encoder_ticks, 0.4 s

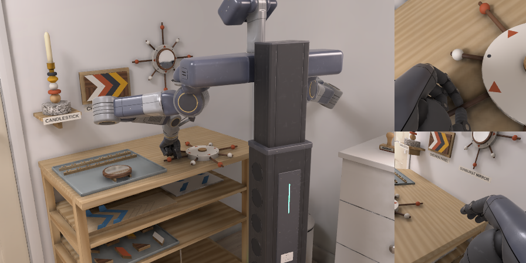R joints 58 77 -64 37 128 -96 -60, 545 -375 183, -7 59 -80, 64 64 42, 96, tips 15 -12 123, 21 106 124, 4 106 125, -13 107 122, -28 104 102. L joints 56 81 -113 113 45 -55 84, 438 151 3, -14 -22 -97, -98 -9 16, 0, tips 18 -37 106, 19 -54 108, 7 -45 63, -10 -43 56, -22 -42 51. Torso joints 540. Base. Camera -1068 642 580, 90 -35 -27, -37 -93 -3
2709,2922,1324,2472,3510,960,1363,96,15,-12,123,21,106,124,4,106,125,-13,107,122,-28,104,102,2680,2968,763,3337,2561,1420,3004,0,18,-37,106,19,-54,108,7,-45,63,-10,-43,56,-22,-42,51,540,0,0,2048

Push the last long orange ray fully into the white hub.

2709,2922,1324,2471,3510,960,1363,96,15,-12,123,21,106,124,4,106,125,-13,107,122,-28,104,102,2680,2970,764,3337,2563,1420,3003,2,18,-34,107,19,-58,108,7,-45,63,-10,-43,56,-22,-42,51,540,0,0,2048
